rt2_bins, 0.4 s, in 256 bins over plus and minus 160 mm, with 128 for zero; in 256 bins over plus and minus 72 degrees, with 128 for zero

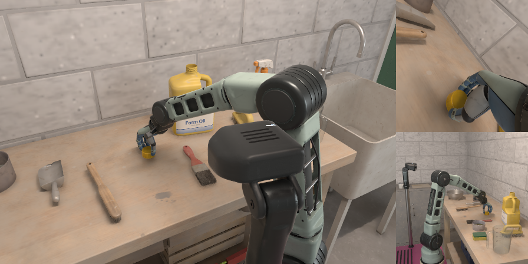R 797 154 916, 0 1 -100, 93 38 0, 41, tips 13 13 104, 18 65 105, 3 67 105, -11 61 102, -23 63 92. Camera -75 411 1560, 75 -39 -54, -46 -89 1

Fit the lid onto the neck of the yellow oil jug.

0 131 122 187 130 116 128 173 128 128 128 128 128 128 128 128 128 128 128 128 128 128 128
